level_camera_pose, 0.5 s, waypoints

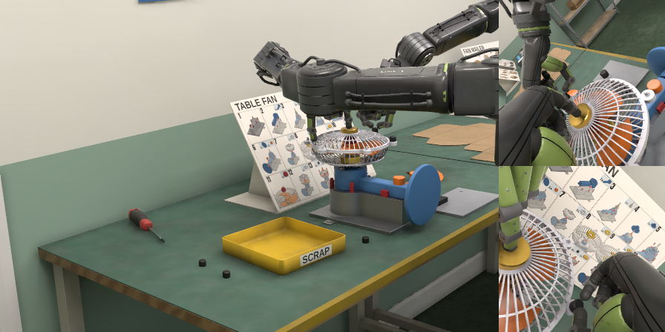R 292 367 1716, 0 100 0, -71 0 70, 3, tips 17 34 106, 18 59 108, 7 44 74, -10 40 66, -21 39 60. L 173 342 1620, 16 98 9, -89 19 -41, 55, tips 15 1 124, 15 -94 125, 6 -44 74, -10 -41 66, -21 -39 59. Base. Camera 557, -1 25 97, 100 5 0
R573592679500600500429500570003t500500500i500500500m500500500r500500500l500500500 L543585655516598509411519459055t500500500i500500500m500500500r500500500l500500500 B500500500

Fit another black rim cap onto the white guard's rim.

R573595679501600500429501570000t501502499i502495498m500500497r500500497l501500497 L543589655513599507410514459040i501516501l500500499
